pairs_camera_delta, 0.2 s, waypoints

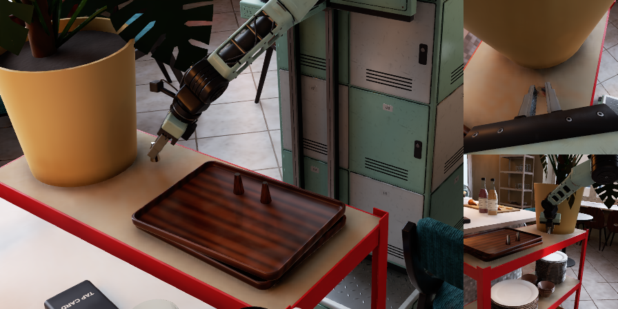R -179 -11 1746, -56 66 50, 17 -50 85, 18. Camera 890, -8 -86 -50

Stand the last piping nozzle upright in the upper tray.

position x=+1 y=-5 z=-3 rotation rx=-0.1 ry=-0.6 rz=-0.4 grip=-7
